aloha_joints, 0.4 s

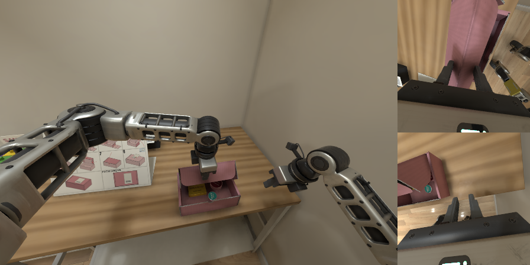R joints 29 30 -26 107 49 -96 14, 468 -166 144, 25 29 -92, 40 -90 -17, 24. L joints 84 27 -93 104 72 -88 12, 444 81 178, 19 8 -98, -89 -40 -20, 47. Torso joints 483. Base. Camera 125 20 574, 80 20 -57, 24 -97 0
[1.463, 0.477, -1.624, 1.817, 1.251, -1.531, 0.210, 0.43, 0.511, 0.526, -0.452, 1.867, 0.848, -1.668, 0.244, 0.22, 0.483, 0.000, 0.000, 0.000]

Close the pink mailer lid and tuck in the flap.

[1.423, 0.383, -1.788, 1.976, 0.901, -1.615, 0.515, 0.42, 0.514, 0.523, -0.457, 1.864, 0.843, -1.668, 0.246, 0.22, 0.483, 0.000, 0.000, 0.000]
